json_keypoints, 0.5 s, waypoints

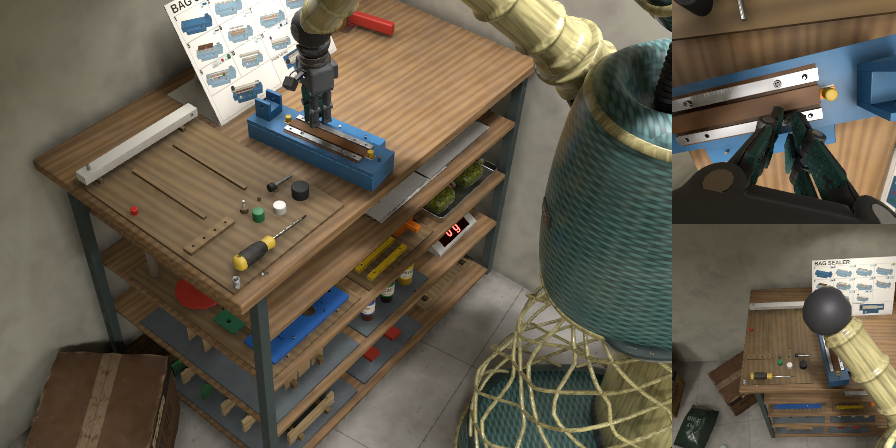R 617 -435 81, -4 -2 -100, 44 -90 0, 15. Base. Camera 601 1130 1276, -1 -71 -70, -100 1 0
{"arm": {"points": [621.7, -432.3, 200.8, 608.9, -419.5, 81.0, 624.2, -450.5, 81.0]}, "base": [0.0, 0.0, 0.000]}

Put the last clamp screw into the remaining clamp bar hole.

{"arm": {"points": [627.8, -413.6, 223.8, 610.3, -396.0, 103.9, 635.6, -437.4, 104.0]}}
